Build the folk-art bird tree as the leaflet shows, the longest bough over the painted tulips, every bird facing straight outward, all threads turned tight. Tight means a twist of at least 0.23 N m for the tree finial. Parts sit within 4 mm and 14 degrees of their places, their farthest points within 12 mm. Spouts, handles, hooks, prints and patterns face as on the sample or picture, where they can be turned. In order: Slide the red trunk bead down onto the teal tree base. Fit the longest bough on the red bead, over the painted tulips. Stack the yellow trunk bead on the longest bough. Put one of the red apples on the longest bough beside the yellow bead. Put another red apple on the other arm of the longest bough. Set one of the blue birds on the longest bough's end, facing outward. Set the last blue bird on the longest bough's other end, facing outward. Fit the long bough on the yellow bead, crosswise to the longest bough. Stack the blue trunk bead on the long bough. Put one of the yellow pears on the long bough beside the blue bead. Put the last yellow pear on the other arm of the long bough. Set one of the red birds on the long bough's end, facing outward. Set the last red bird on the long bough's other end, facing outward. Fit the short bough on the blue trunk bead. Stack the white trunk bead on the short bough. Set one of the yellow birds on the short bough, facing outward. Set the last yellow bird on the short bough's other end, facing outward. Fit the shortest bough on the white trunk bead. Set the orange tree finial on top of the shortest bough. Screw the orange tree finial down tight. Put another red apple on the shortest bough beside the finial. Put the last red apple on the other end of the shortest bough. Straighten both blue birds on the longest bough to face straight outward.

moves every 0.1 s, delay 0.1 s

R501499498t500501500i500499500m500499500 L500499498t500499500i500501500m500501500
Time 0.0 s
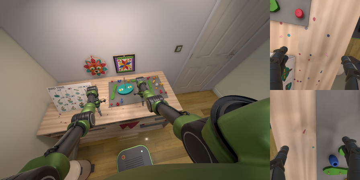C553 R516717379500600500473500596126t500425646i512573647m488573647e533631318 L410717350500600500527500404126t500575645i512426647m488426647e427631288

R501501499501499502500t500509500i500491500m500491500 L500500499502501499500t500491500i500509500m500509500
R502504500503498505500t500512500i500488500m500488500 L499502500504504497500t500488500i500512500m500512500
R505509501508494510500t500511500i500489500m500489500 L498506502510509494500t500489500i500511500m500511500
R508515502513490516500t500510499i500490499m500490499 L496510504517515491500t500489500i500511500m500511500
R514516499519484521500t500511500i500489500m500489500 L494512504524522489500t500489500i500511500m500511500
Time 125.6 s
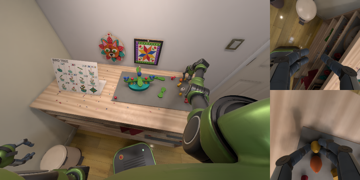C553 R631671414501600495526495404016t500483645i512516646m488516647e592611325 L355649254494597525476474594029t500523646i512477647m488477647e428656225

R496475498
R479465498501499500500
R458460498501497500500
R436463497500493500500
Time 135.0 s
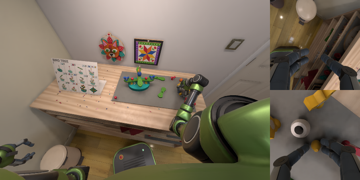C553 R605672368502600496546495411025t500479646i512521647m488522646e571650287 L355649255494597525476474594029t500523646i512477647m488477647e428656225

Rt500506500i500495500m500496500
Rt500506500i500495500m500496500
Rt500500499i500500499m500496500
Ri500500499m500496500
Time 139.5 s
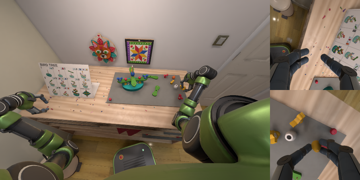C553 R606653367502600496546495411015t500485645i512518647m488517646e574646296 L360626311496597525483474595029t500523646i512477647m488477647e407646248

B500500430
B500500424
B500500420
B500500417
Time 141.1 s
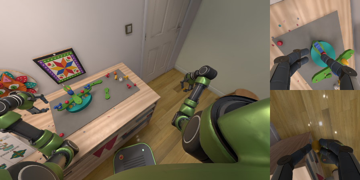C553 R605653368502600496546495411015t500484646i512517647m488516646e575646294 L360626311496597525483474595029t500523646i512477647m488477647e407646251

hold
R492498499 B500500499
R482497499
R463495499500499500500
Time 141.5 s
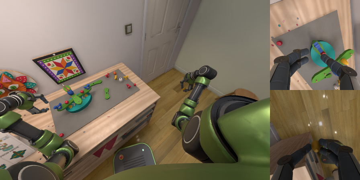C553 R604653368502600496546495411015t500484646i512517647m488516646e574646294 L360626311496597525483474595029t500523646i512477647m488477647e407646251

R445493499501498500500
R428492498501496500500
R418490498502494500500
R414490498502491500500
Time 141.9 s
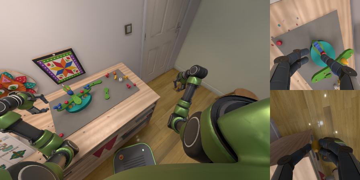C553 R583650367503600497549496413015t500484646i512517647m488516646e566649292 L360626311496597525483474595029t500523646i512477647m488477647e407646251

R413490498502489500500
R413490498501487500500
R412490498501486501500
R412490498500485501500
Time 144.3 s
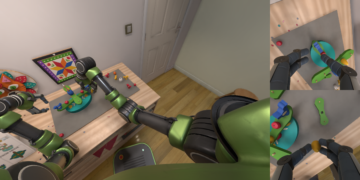C553 R411631341506600500599494511015t500485646i512517647m488516646e489618300 L360627311496597525483474595029t500523646i512477647m488477647e408646251

R424493478500495501500
R439497482500497501500
R456502486
R474505492
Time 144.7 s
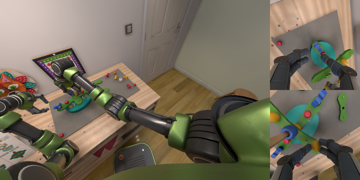C553 R392631336507600500599493514015t500485646i512517647m488516646e477602297 L361627311496597525483474595029t500523646i512477647m488477647e409646251

R487505496
R495503499
hold
hold
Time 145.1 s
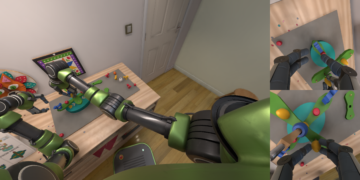C553 R388632335506600500599494514015t500485646i512517647m488516646e475600297 L361626311496597525483474595029t500523646i512477647m488477647e408646251

hold
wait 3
R504499499
hold
hold
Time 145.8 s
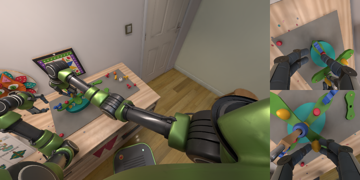C553 R389632335506600500599494514015t500485646i512517647m488516646e476600297 L360626311496597525483474595029t500523646i512477647m488477647e408646251

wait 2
R502501500
R502503501501500501500
R502506501
R502507500
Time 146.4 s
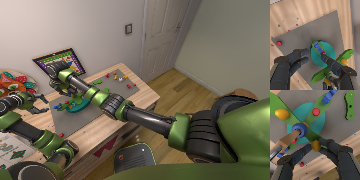C553 R389633335505600501599495514015t500485646i512517647m488516646e476601297 L360627311496597525483474595029t500523646i512477647m488477647e408646251

R502507499
R502507499
R502507499
R502507499
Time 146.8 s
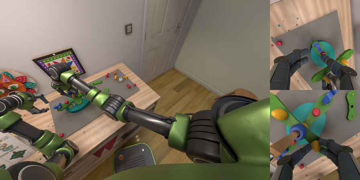C553 R389636335505600501599495514015t500485646i512517647m488516646e477603296 L360626311496597525483474595029t500523646i512477647m488477647e408646251

R501506499
R501504499
R501502499
hold
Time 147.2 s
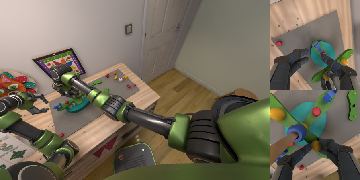C553 R389638335505600501599495514015t500485646i512517647m488516646e477603296 L360627311496597525483474595029t500523646i512477647m488477647e408646251

hold
hold
Rt500503499i500497499m500498500
R502498499t500499500i500499500m500499500
Rt500498500i500501500m500501500
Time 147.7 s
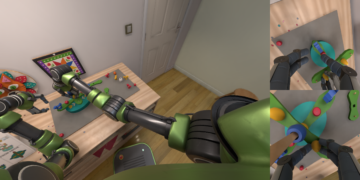C553 R389638335505600501599495514016t500484646i512518647m488517646e477603296 L360626311496597525483474595029t500523646i512477647m488477647e408646251

R502497499t500497500i500503500m500503500
R502495499t500497500i500504500m500505500
R503491499t500491500i500508500m500509500 L502499500
R508481500i500506500m500506501 L506499502
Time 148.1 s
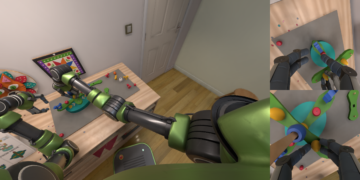C553 R389637335505600501599495514025t500479646i512522647m488521646e477603296 L360627311496597525483474595029t500523646i512477647m488477647e408646251

R517472502 L512499505
R540475506m500501500 L523499512500501501500
R563484510 L535499519
R581495512500499501500 L550499528499503502500
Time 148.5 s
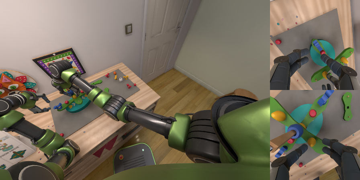C553 R396630336505600501599495514035t500473646i512526647m488525647e481609298 L365627313496597526483474595029t500523646i512477647m488477647e412647252

R588500514501500502500t500501499i500499499 L562499535499505503500
R590503513503500503500t500505499i500496499m500497500 L570499540498509505500
R590504513505500504500t500503500 L574499542498511506500
R590505512508499506500t500502500i500498500m500499500 L576499543497513507500
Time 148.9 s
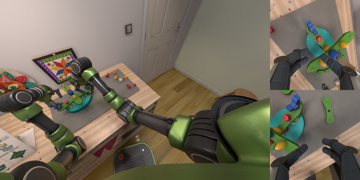C553 R426630342500600504599499514030t500476645i512523646m488523646e497627298 L386627327493597524492476597029t500523646i512477647m488477647e420648258

R591505512510499507500m500499500 L578499544496515508500
R591506512512500508500 L578501545496517509500
R591505513512500507500 L579503545495518510500
R590506513511502505500 L578508544495519510500
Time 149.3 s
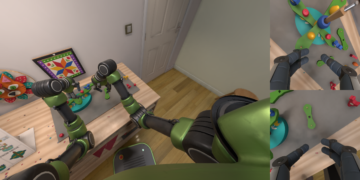C553 R451632346492599515599506515029t500477645i512523646m488522646e516641295 L408627340488597521509480598029t500523646i512477647m488477647e431647266

R590505513510505503500 L577514544494519510500
R589505513506511503500 L575521543494519510500
R589505513502517504500 L573527542494519510500
R588505514497524506500 L572531541494519509500
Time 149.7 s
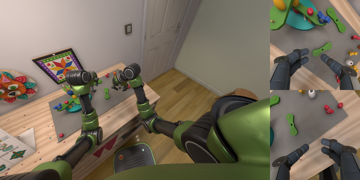C553 R483633352488596525599510506029t500477645i512523646m488522646e532649290 L435633356480596517534491594029t500523646i512477647m488477647e443645273

R588505514493529508500 L572533541494518508500
R588505514489534509500 L571534541494517507500
R588505514485537510500 L571534541494515507500
R588505515482540510500 L570535540495513506500
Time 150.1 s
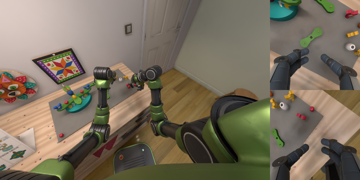C553 R508635356487597521595518476029t500477645i512523646m488522646e545652287 L455643369474596514550501587029t500523646i512477647m488477647e453641278

R588504515480541511500 L569534540496510505500
R588504515480541511500 L561533536498507503500
R588504515481539510500 L552530530499505501500
R588504514482536509500 L536525521
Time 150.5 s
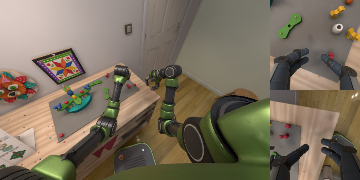C553 R540637362479598505567518428029t500477645i512523646m488522646e555651290 L478655383470595512559509580029t500523646i512477647m488477647e462634285

R587504514483532508500 L523519513
R584504513484526507500 L510513507
R579504513485520505500 L504508503
R566503511488512504500 L501504501
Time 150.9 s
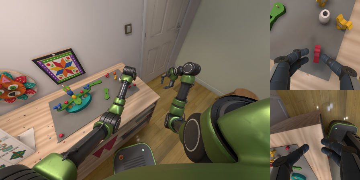C553 R564639366471596495542508410029t500477645i512523646m488522646e567646296 L484660386470595512560509579029t500523646i512477647m488477647e464632287

R550502508492507502500
R531501504496503501500
R517500502
R508499500
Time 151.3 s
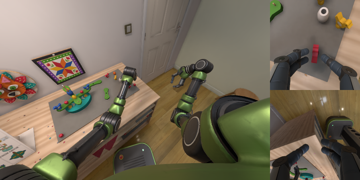C553 R580640369467594489534501406029t500477645i512523646m488522646e574643300 L485661387470595512560508579029t500523646i512477647m488477647e464632287

hold
hold
hold
hold
hold
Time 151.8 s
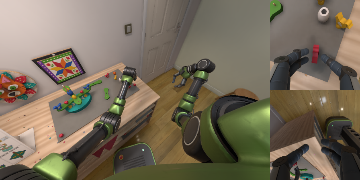C553 R582640369467594489534501406029t500477645i512523646m488522646e575642300 L485661387470595512560508579029t500523646i512477647m488477647e464632287

R498499498
R496499498 L499499499
hold
hold
L499499499
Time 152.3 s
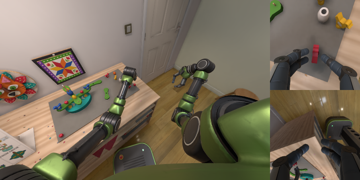C553 R581640369467594489534501406029t500477645i512523646m488522646e574643300 L484661387470595512560508579029t500523646i512477647m488477647e464632287

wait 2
L498504499
L497509499
L497515499
L498518499
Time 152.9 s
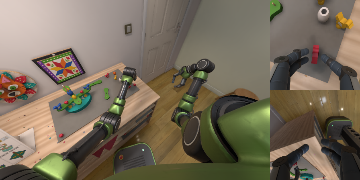C553 R581640369467594489534501406029t500477645i512523646m488522646e574643300 L484663387470595512560508579029t500523646i512477647m488477647e464632286

L499518499
L499515499t500495500i500505500m500505500
Lt500494500i500506500m500506500
Lt500494500i500506500m500506500
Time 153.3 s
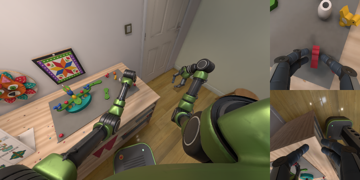C553 R581640369467594489534501406029t500477645i512523646m488522646e574643300 L484669387470595512560509579022t500519646i512480647m488481647e463633285

L500500498t500494500i500506500m500506500
Lt500494500i500506500m500506500
Lt500494500i500506500m500506500
Lt500498499i500502499m500502499
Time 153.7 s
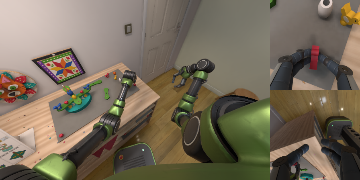C553 R581640369467594489534501406029t500477645i512523646m488522646e574643300 L484669387470595512560508579013t500515647i512485648m488485648e463633285

Lt500495497i500504498m500504498
L499500499t500494496i500505497m500505497
Lt500492497i500506498m500506498
Lt500493498
hold
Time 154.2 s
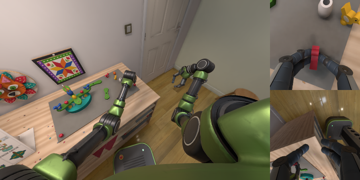C553 R581640369467594489534501406029t500477645i512523646m488522646e574643300 L484670387470595512560508579012t500514645i512486647m488486647e463633285

hold
hold
L499496499
L499491499
L497479499
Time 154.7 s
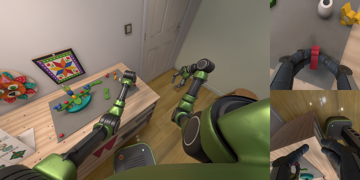C553 R581640369467594489534501406029t500477645i512523646m488522646e574643300 L484669387470595512560508579012t500514646i512486647m488486647e463633285

L491467499
L470461500
L447461500
L426467501
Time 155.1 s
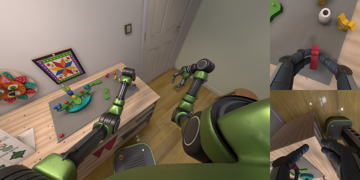C553 R581640369467594489534501406029t500477645i512523646m488522646e574643300 L476658387471595513560508579012t500514646i512486647m488486647e460632287

L417473501
L413476501
L413478500
L413478500499500500500
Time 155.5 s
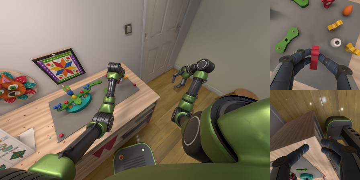C553 R581640369467594489534501406029t500477645i512523646m488522646e575643300 L453651387471595513560508579012t500514646i512486647m488486647e449633288

L414478498
L414477494
L414478488
L416477481
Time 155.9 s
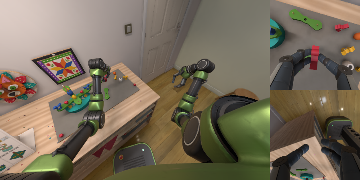C553 R582640369467594489534501406029t500477645i512523646m488522646e575643300 L422643386471595512561508579012t500514646i512486647m488486647e436631290

L417477474
L419478468499501500500
L420478465
L421478463
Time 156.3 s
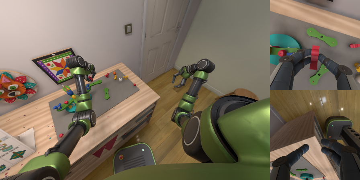C553 R582640369467594489534501406029t500477645i512523646m488522646e575643300 L395636377471595512561509579012t500514646i512486647m488486647e423630289

L422478463
R499499499 L424480463
L428482466
L441489471
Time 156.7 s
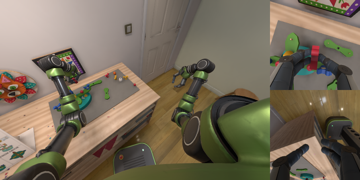C553 R582640369467594489534501406029t500477645i512523646m488522646e575643300 L374630367471595512561509578012t500514646i512486647m488486647e410627285

L456496478
R500499499 L474501486
L486504492
hold
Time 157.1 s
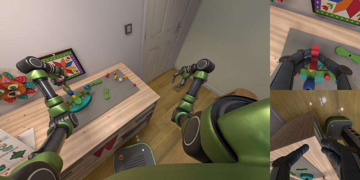C553 R582639369468594489534501406029t500477645i512523646m488522646e575643300 L359629360472595511561509578012t500514646i512486647m488486647e404626283

hold
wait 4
L501499499
hold
hold
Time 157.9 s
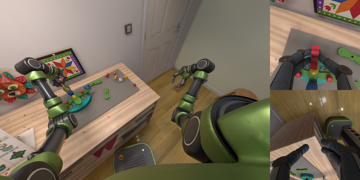C553 R582639369468594489534501406029t500477645i512523646m488522646e575642300 L359629360471595511561509579012t500514646i512486647m488486647e404626283

hold
L500503499
L500506499501500499500
L500508499
L500508499
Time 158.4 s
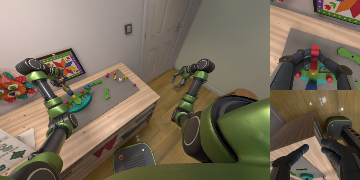C553 R582639369468594489534501406029t500477645i512523646m488522646e575642300 L359631360472595512561508579012t500514646i512486647m488486647e404627282

L500508499
L500508499
L500508499
L500507499
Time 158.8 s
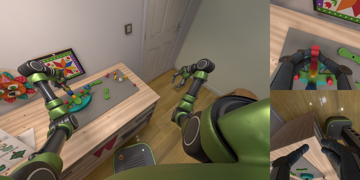C553 R582639369468594489534501406029t500477645i512523646m488522646e575642300 L359634360472595512561508579012t500514646i512486647m488486647e405628281

L500506499
L500504499
hold
hold
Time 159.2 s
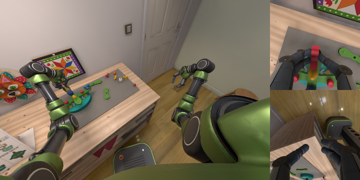C553 R582639369468594489534501406029t500477645i512523646m488522646e575642300 L359635360472595512561508579012t500514646i512486647m488486647e405629280

hold
Lt500495498i500504498m500505498
Lt500498500i500502500m500502500
L500498498t500501500i500499500m500499500
L500497498t500502500i500498500m500498500
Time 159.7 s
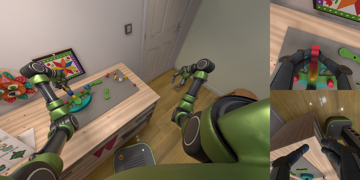C553 R582639369468594489534501406029t500477645i512523646m488522646e575642300 L359635360472595512561508579014t500515646i512485647m488485647e405629280

L500495499t500503500i500496500m500496500
L500492498t500504500i500495500m500495500
L500482495501500500500t500507500i500494500m500494500
L500473486502499501500
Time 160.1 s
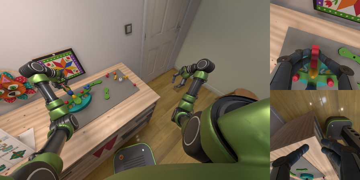C553 R582639369468594489534501406029t500477645i512523646m488522646e575642300 L359632359472595513561508579025t500521646i512479647m488479647e405628281

L499473463506497502500m500497499
L498480439510494503500
L497490419512489501500
L497495411512485498500t500503499i500497499m500497500
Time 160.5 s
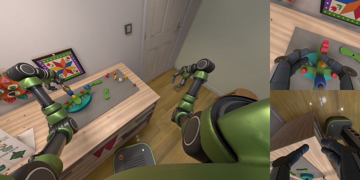C553 R582639369467594489534501406029t500477645i512523646m488522646e575642300 L358625341468593520555500584029t500524646i512478647m488477646e405635272

L497500409511480493500t500505499i500495499m500495500
L496503410510476489500t500505500
L496509411508473485500
L496515411507472483500
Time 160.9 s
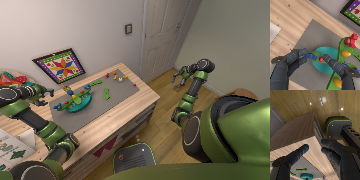C553 R582639369467594489534501406029t500477645i512523646m488522646e575642300 L358626316472593524535487593038t500528646i512473646m488473646e408645254

L496522413506471480500
L496528414505472479500
L496533416504474480500
L496535417504476483500
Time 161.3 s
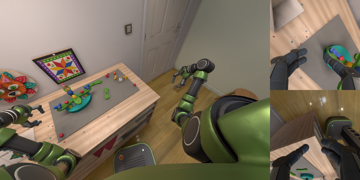C553 R582639369467594489534501406029t500477645i512523646m488522646e575642300 L357634288486596524501476597039t500529646i512473646m488473646e414652237

L497535420503480487500
L498533425502485490500
L498527439501490494500
L499521455
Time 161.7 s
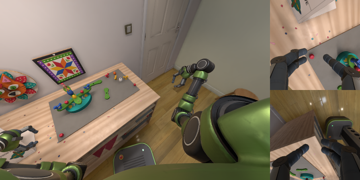C553 R582639370467594489534501406029t500477645i512523646m488522646e575642301 L356645264494597525479474594039t500529646i512473646m488473646e425656227

L499513472
L499508483
hold
hold
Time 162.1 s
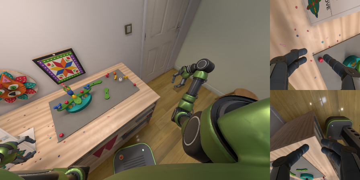C553 R581640370468594489534501406029t500477645i512523646m488522646e575642301 L356649256494597525477474594039t500529646i512473646m488473646e428656225

hold
hold
B500500504
B500500516
B500500532
